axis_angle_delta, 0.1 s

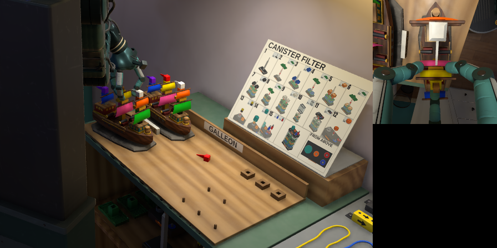R 556 163 975, -3 -7 -100, -68 73 -3, 46, tips 0 -30 152, 25 15 151, -30 17 152. Base. Camera -795 -590 1705, 82 32 -48, 39 -92 6

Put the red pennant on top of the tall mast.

position: 0.0 0.0 0.0; gripper: 5.2; thumb: 0.0 -0.3 0.1; index: 0.4 0.3 0.1; middle: 0.0 0.0 0.1
base: 0.0 0.0 0.0
